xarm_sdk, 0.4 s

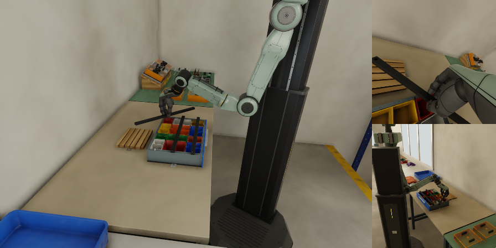R 217 -511 113, 0 0 -100, -28 -96 0, 13, tips 19 36 149, 31 69 150, 8 68 150, -13 51 67. Base. Camera 1176 304 653, -74 -52 -43, -59 81 4
arm.set_servo_cartesian([217.1, -511.3, 113.4, 179.8, 0.2, -16.5])
arm.set_gripper_position(95)
arm.move_thumb(19.4, 36.5, 149.1)
arm.move_index(31.4, 68.5, 150.3)
arm.move_middle(8.2, 68.3, 149.9)
arm.move_ring(-13.4, 51.0, 67.2)
base.move(0.0, 0.0, 0.0)

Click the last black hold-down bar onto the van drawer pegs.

arm.set_servo_cartesian([276.2, -474.3, 114.2, 179.9, -0.3, 7.9])
arm.set_gripper_position(3)
arm.move_thumb(21.0, 53.9, 144.5)
arm.move_index(29.9, 61.3, 147.9)
arm.move_middle(7.6, 60.5, 146.1)
arm.move_ring(-13.4, 51.0, 67.1)
